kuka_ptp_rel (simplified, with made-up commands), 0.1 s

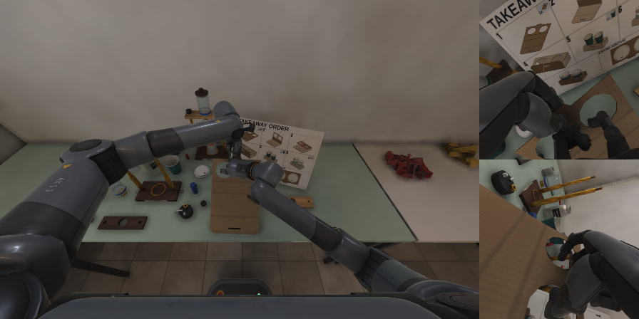R joints 15 28 -46 112 17 -43 -31, 549 16 976, 64 3 -77, 15 98 16, 29, tips 17 15 108, 27 77 109, 6 44 75, -13 40 66. L joints 68 36 -70 89 70 -78 58, 582 14 1012, -47 0 -88, -87 14 46, 0, tips 16 -41 123, 24 -55 124, 6 -54 123, -14 -42 57. Torso joints 775. Base. Head 0 49. Camera 128 0 1527, 66 0 -75, 0 -100 0

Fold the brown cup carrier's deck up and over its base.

R: PTP_REL {A1 -0.04, A2 0.09, A3 0.04, A4 0.40, A5 -0.04, A6 -0.29, A7 0.11}
R: GRIP(29.1)
